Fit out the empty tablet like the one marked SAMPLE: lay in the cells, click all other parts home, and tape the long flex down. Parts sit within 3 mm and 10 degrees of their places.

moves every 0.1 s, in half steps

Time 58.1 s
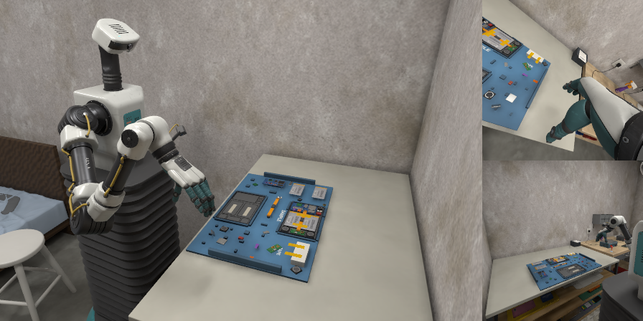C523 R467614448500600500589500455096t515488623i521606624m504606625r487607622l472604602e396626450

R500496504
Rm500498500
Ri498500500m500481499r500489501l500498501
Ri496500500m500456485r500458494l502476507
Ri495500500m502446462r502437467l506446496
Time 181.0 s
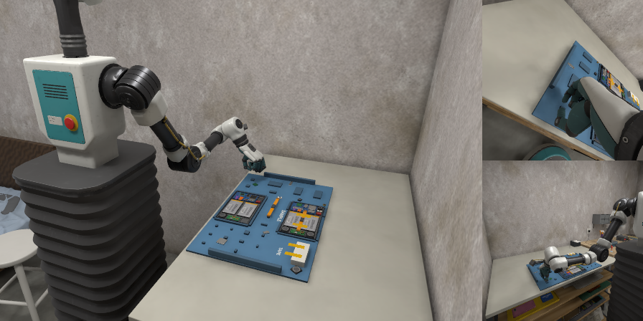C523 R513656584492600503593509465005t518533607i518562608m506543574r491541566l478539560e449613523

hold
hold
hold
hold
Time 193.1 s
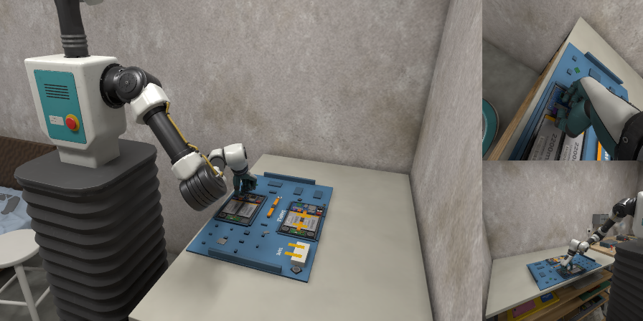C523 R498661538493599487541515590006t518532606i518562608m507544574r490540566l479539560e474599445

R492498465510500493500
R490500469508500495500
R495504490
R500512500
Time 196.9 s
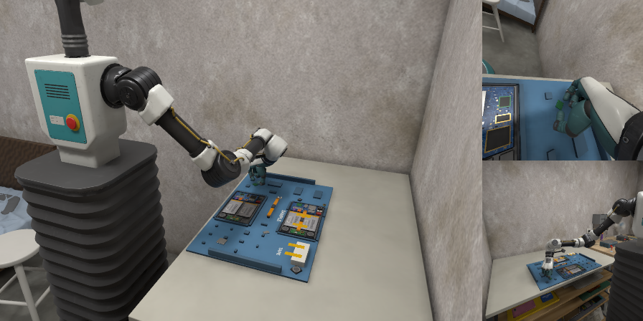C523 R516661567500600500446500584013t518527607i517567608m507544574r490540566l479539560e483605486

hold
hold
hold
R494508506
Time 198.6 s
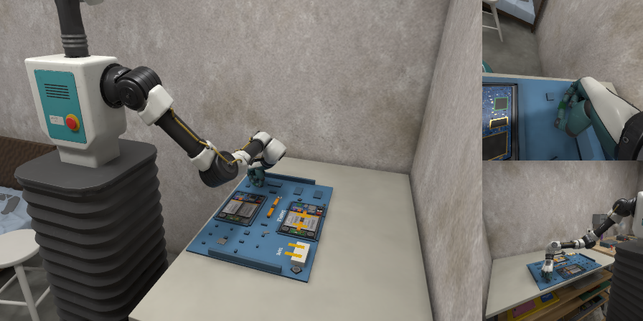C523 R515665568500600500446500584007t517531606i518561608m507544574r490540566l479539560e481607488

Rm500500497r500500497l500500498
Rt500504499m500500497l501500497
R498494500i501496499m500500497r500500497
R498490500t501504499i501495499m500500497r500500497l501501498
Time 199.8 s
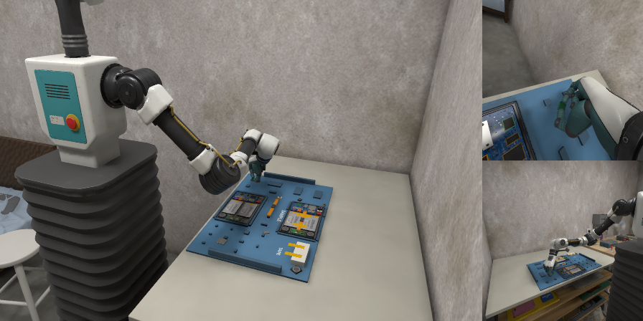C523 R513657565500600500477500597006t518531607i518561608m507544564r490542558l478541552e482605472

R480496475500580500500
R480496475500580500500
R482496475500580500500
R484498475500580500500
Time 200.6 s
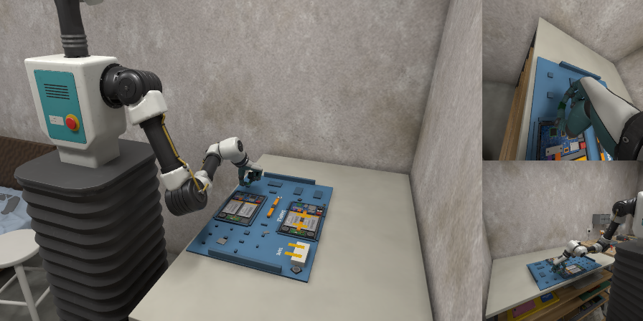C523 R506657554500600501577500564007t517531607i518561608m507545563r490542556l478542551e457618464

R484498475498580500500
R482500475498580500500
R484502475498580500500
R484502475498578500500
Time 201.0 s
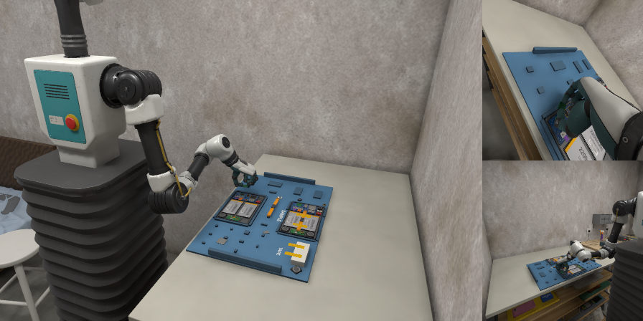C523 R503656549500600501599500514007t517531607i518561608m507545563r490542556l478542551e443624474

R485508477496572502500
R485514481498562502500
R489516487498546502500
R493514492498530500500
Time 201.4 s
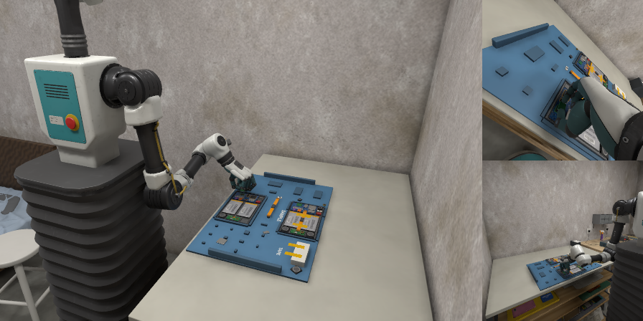C523 R501659544500600501596500471007t517531607i518561608m507545563r490542556l478542551e438626482

R496506498498516500500
R496502500
hold
hold
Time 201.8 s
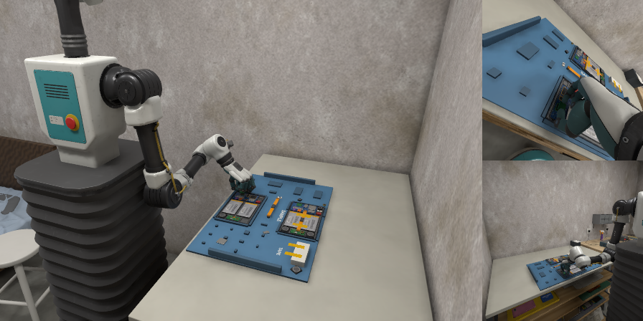C523 R501660544500600500593500464007t517531607i518561608m507545563r490542556l478542551e437626484

hold
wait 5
R498502500504498498500
R498506502508496497500
R498508500
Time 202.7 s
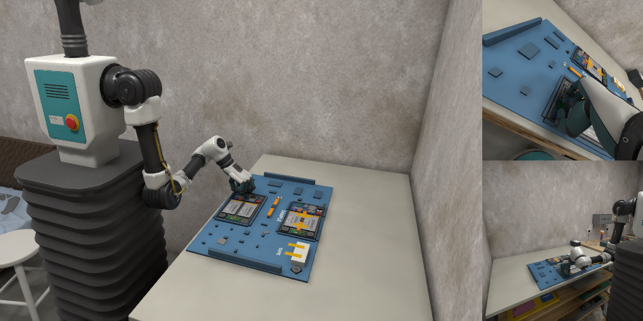C523 R501661544501600503594500466007t517531607i518561608m507545563r490542556l478542551e437626482

R498506502
R498504500
R498502502
hold
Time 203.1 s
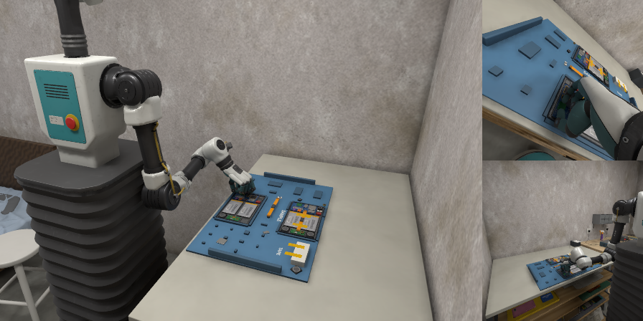C523 R501663544501600504594500466007t517531607i518561608m507545563r490542556l478542551e436626481

hold
hold
Rt500504498i501495498
Rt499500500i500499500
Rt500498500i500502500
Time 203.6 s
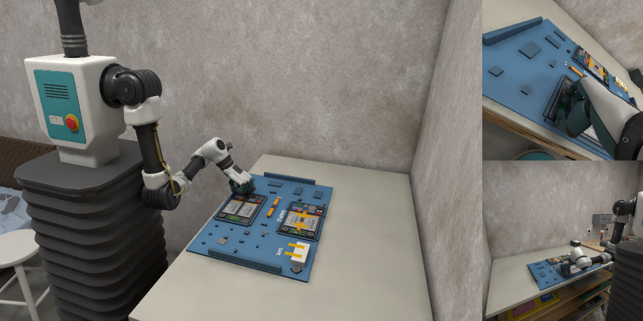C523 R501662544501600504594500466007t517531607i518561609m507545563r490542556l478542551e436626482

Rt500497500i500503500
hold
Rt500501500m500499505r500498503l500500502
R498494500m500498507r500498506l501498505
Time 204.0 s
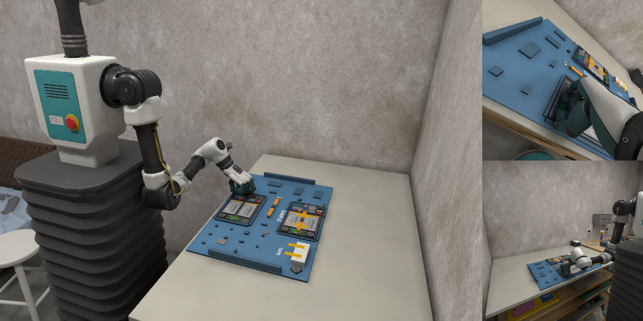C523 R501663544501600504594500466011t517529607i518564609m507545564r490542557l478542552e436626482

R498486500i500500499m500499507r500500505l500499503
R488484501500500506500m500500506r500500503l501498505
R470490504499500516500r500500502
R466500506499500518500r500500502
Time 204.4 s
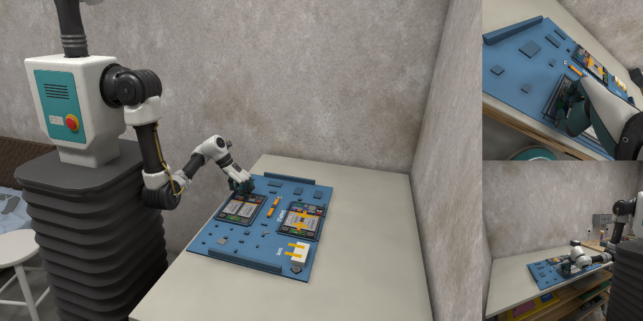C523 R498661544497600503594504466008t517531607i518564608m507543573r490541563l479539558e436626482

R478504505m500500501r500500502l500500502
R492510501500500504500r500500502
R498518498498500504500r500500502
R498526496498500506500
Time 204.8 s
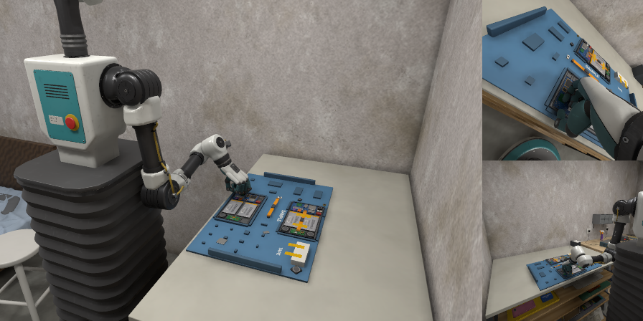C523 R495662544492600503594509466008t517531607i518563606m507543574r490541565l479539560e436626483

R496534498498500508500i499501502
R494536498i499502504
Ri498504507
Ri498506509
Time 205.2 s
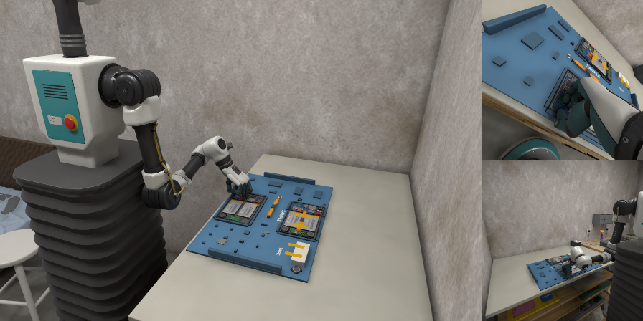C523 R496663544492600503594509466006t517531607i519559601m507543574r490541566l479539560e437626483

Ri497507510
Rt500500499i497509511
R488528499t501499500i497511512
R490516501498498506500t500499500i496512512
R490502503498498504500t500499500i496513512
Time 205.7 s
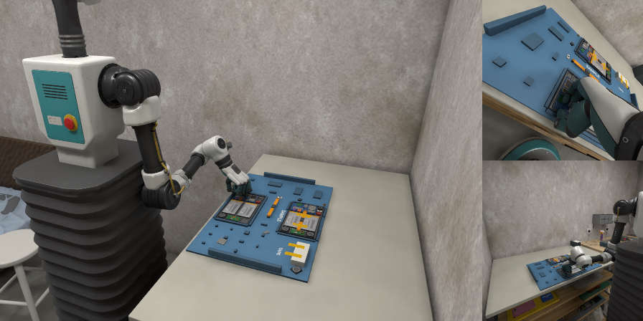C523 R496663544492600503594509466007t518530607i518560605m507543574r490541566l479539560e437626483

R492494503500500502500i497513510
R494490502500500502500
R496482500i498510504
R500474498
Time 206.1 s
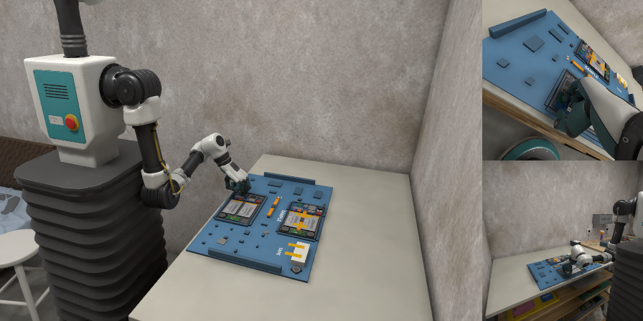C523 R495660545492600503594509466012t517529606i516570613m507543574r490541566l479539560e436626483

R512476499500502500500i500502499
R526484498500504498500i501494495
R550492495498508496500i502492494
R573496493498510496500
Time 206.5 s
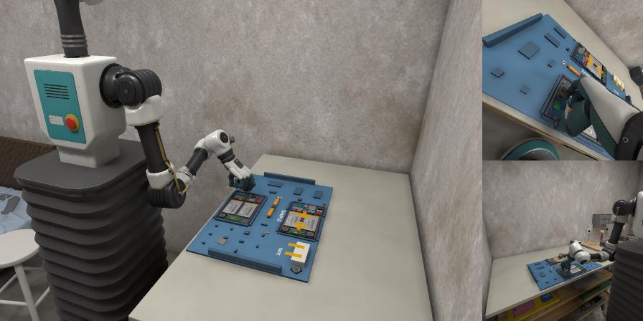C523 R500657544493600503593508464011t517529606i517567609m507543574r490541566l479539560e442625483

R597498488498512496500
R609498487498514496500
R615496485498516496500
R615496485498518496500
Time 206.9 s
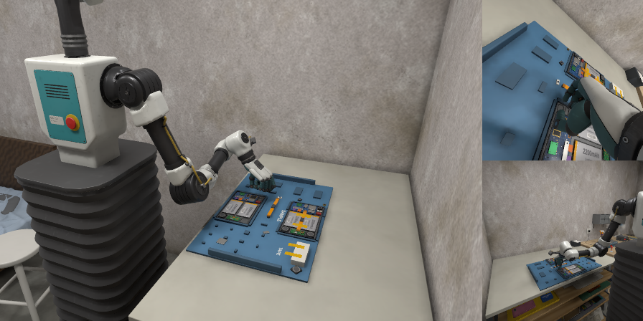C523 R522657541495600502589505455010t517529606i518565608m507543574r490541566l479539560e461620482

R617496485496518494500
R613496487496516494500
R601500488498514496500
R585506489498512496500
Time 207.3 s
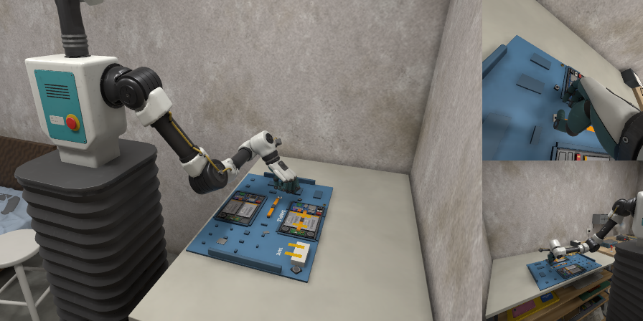C523 R545657538498600501584502445010t517529606i518565608m507543574r490541566l479539560e474612488

R563510490498508496500
R540510495498506496500
R518506497
hold
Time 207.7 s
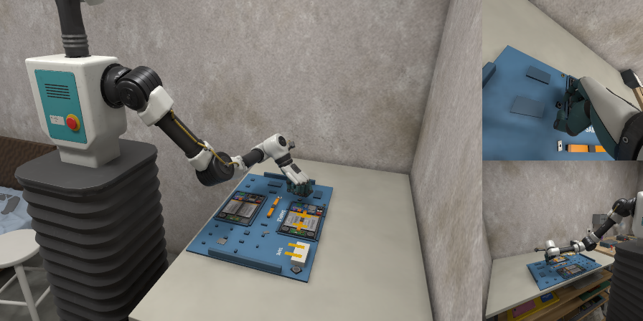C523 R555660537500600500581500441010t517529606i518565608m507543574r490541566l479539560e477609494

hold
R498496500
hold
R500500498
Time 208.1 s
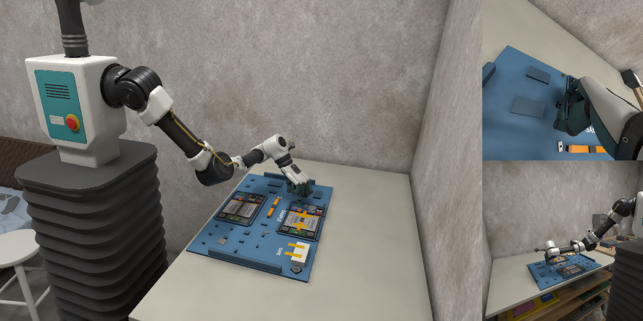C523 R555660537500600500581500441010t517529606i518565608m507543574r490541566l479539560e477609494

R504508494
R506514492
R504518494
R502514498500498500500
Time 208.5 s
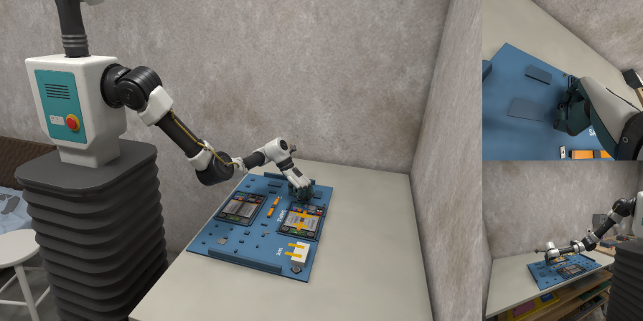C523 R557664536500600500581500441010t517529606i518565608m507543574r490541566l479539560e477609494

R498508500
hold
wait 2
Rt500502500i500495500
hold
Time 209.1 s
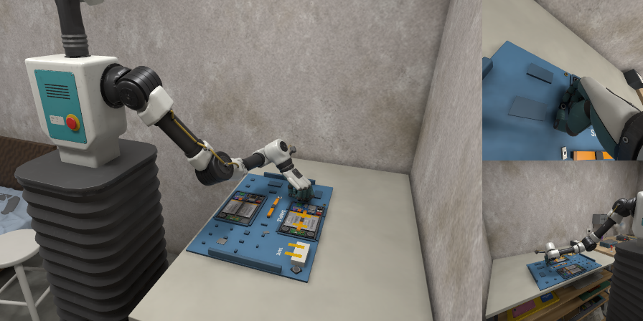C523 R557664536500600500581500442009t517530606i518564608m507543574r490541566l479539560e477609494

Rt500502500i501495500
Rt500503500i501495500
Rt500503500i501495500
Rt500501500i500499500
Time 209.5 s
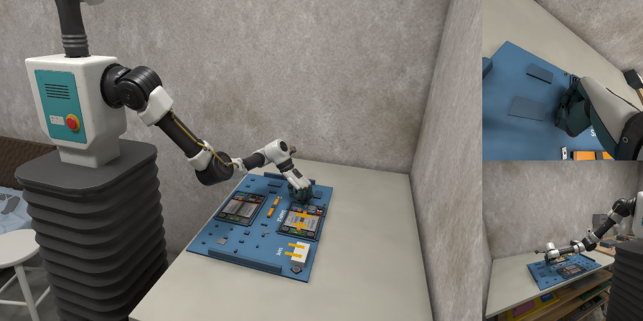C523 R557664536500600500581500442003t517533607i519558609m507543574r490541566l479539560e477609494

Rt500502498i500496497m500500499r500500499l500500499
Rt501507496i501493495m500500497r500500497l501500497
Rt501510495i502490494
Rm500500497r500500497l501500497
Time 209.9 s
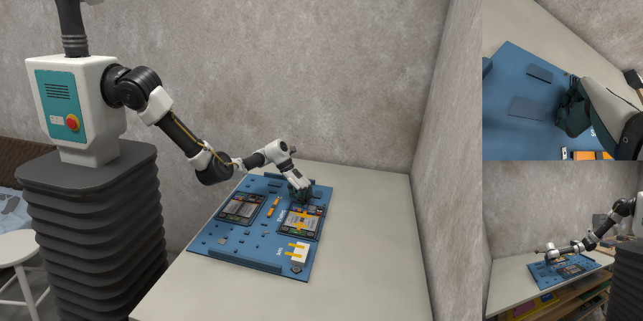C523 R557664536500600500581500442003t518533606i518558608m507543571r490541563l479539557e477609494

R498494500t501511495i502488494m500500497r500500497
R498492500m500500497l500500498
R498484500t501511494m500500497r500500497l500500498
R498476498
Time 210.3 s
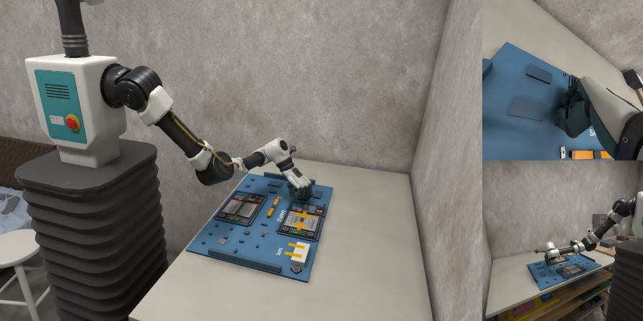C523 R557663536500600500581500442003t518533607i518557608m507544567r491540560l479539554e477609494

R490468499m500500497r500501497l500501498
R478464501500496500500
R456468503500492500500m500500497r499501498l500501498
R432482504500486500500
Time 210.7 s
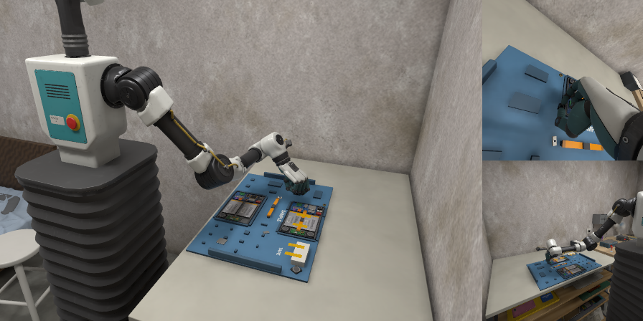C523 R551657536500600500583500445003t518533607i518557608m507544564r490541557l479540552e477610489

R405494506500482500500
R387498507500478500500m500502499r500501499l500501499
R385500507500478500500
R395506505500480502500
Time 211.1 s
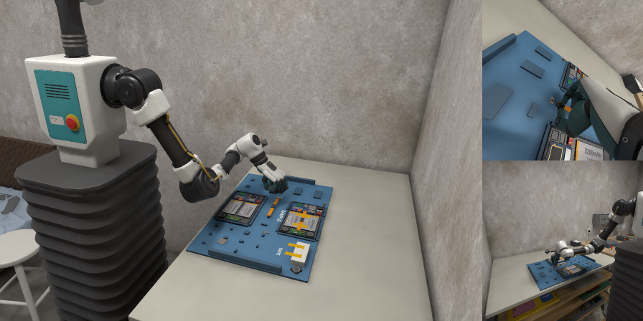C523 R530657537501600500590499457004t518533607i518557608m507545562r490542556l478541551e467617480

R417510507500484502500
R442512504500488500500
R466510504500492500500
hold
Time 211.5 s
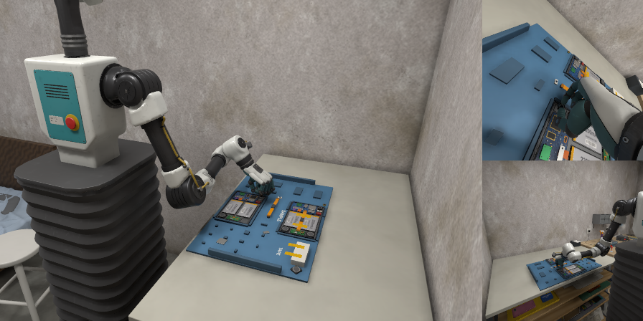C523 R519660538500600500593500465004t518533607i518557608m507546562r490542556l478541551e457621477

R496500502
hold
hold
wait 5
R498504500508500497500
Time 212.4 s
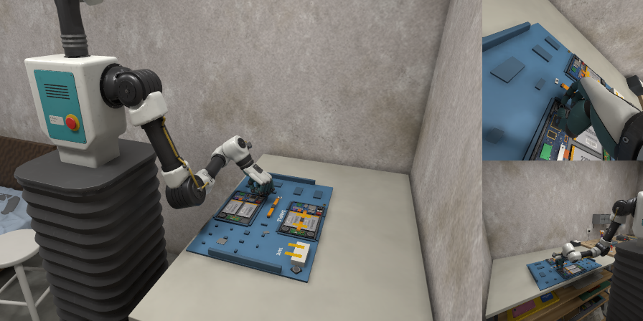C523 R519660538500600500593500465004t518533607i518557608m507546562r490542556l478541551e456621477

R498510498516502493500
R498512496
R498508498506500496500
R498510500
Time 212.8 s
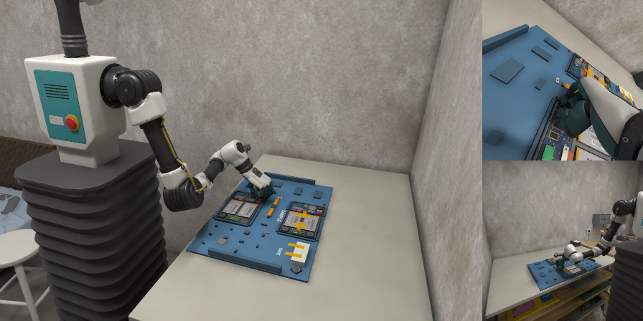C523 R519662538504600508593500464004t518533607i518557608m507546562r490542556l478541551e456621472

R496516500500500500500
R496520500498502502500
R496524498498502504500
R496524498
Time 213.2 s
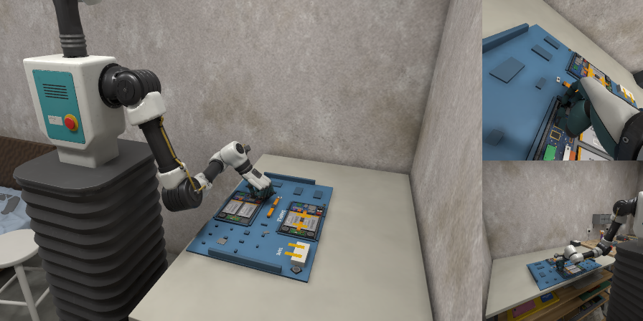C523 R519663538504600508593500463004t518533606i519558608m507546562r490542556l478541551e455621473

R496520498
R498512498498500502500
R498504500
R498500500500500500500
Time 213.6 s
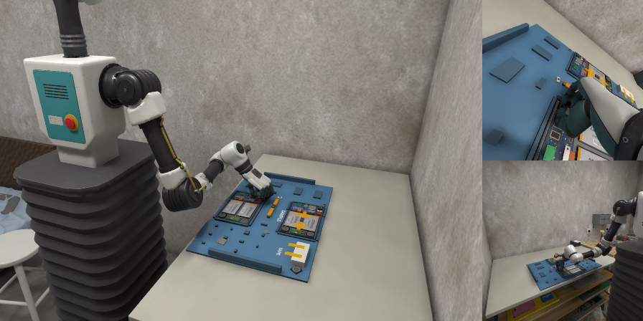C523 R519663538503600508593500464004t518533606i519558608m507546562r490542556l478541551e455621473

R500498500
hold
hold
R498498502
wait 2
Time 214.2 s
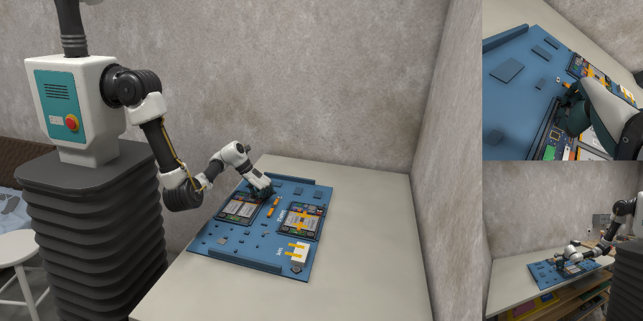C523 R519663538503600508593500464004t518533607i518558609m507546562r490542556l478541551e455621472

hold
Rt501508496i502491495r500501500
Rt500503499i500497499r500501500
Rt500499500i500501500r500499500
Rt500497500i500502500r500499500
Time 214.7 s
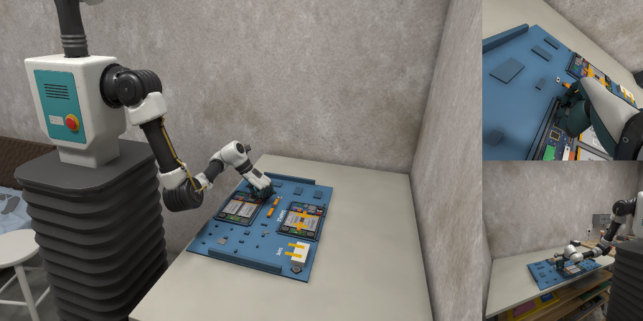C523 R519663538503600508593500464004t518533607i519558608m507546562r490542556l478541551e455621472

Ri500502500
Rt500500501
Rt500502500
R498494500
R498486500
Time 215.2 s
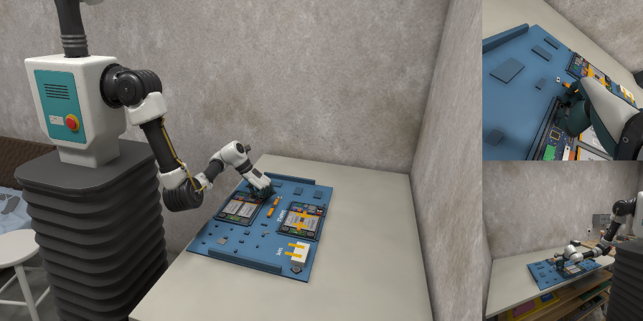C523 R519663538503600508593500464005t518532607i518560608m507546562r490542556l478541551e455621472

R500476500i500502500m500499503r500499502l500499501
R500468502m500498507r500499506l501497503
R508472504496498502500m500498507l501498505
R520478505490498503500m499499507
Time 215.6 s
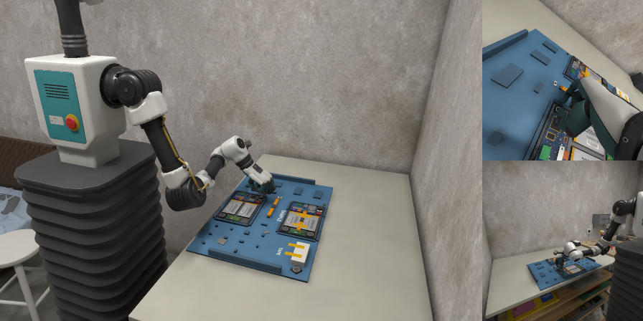C523 R520658538503600507593500464005t518533607i518561608m507543570r490541562l479539555e457620472

R538488508482498507500r500500502l500500502
R549494511475500508500i499500499m500500503r500500502l500500502
R557502514471500510500r500500502
R555508514471498510500r500500502l500500502
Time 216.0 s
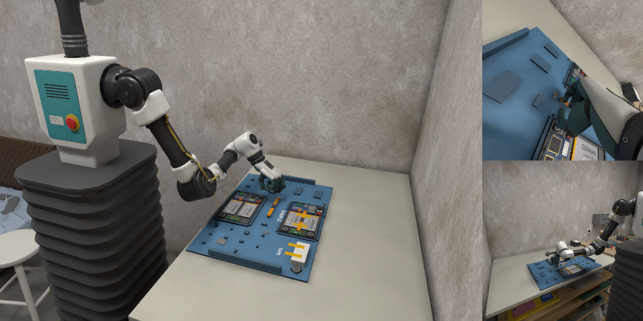C523 R530658539496599490594500465005t518533607i518562608m506543573r490541564l479539557e464618483

R543510511477498509500m500501501r500500502
R528510508486498505500l500500502
Rr500499501
R502500500498500500500
